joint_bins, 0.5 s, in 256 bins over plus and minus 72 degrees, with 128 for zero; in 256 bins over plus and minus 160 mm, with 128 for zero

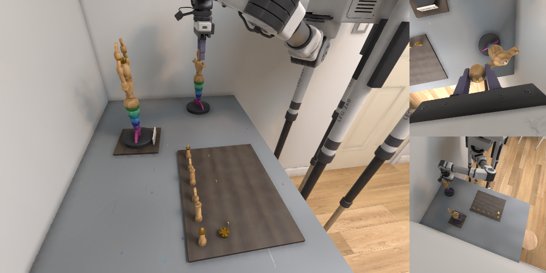R joints -46 111 74 119 65 93 -82, 611 -124 282, 0 0 -100, 10 -100 0, 33. Torso joints 676. Base. Camera 679 697 495, -9 -79 -60, -100 9 3

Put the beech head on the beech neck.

143 126 125 120 129 135 121 58 128 128 128 128
